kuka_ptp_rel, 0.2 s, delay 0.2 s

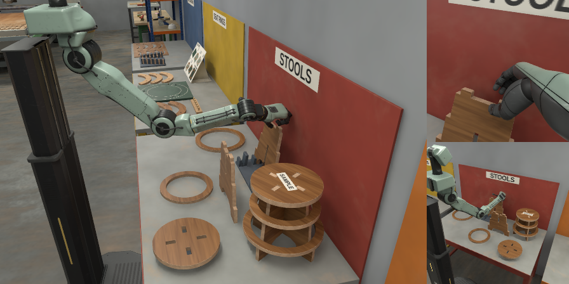R joints 8 40 67 44 -58 -18, 870 61 300, 26 51 -82, 92 13 37, 38, tips 20 27 149, 31 84 150, 8 85 150, -13 48 80. Torso joints 788. Base. Camera 483 -1381 976, 6 88 -46, 100 -8 -2

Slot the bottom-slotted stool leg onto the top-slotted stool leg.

PTP_REL {A1 -0.15, A2 0.42, A3 -2.03, A4 -0.71, A5 -0.17, A6 0.18}
GRIP(37.4)
SET_thumb({thumb_x -0.1, thumb_y 1.1, thumb_z 0.0})
SET_index({index_x -0.5, index_y -1.0, index_z 0.0})
SET_middle({middle_x 0.0, middle_y -1.3, middle_z 0.0})
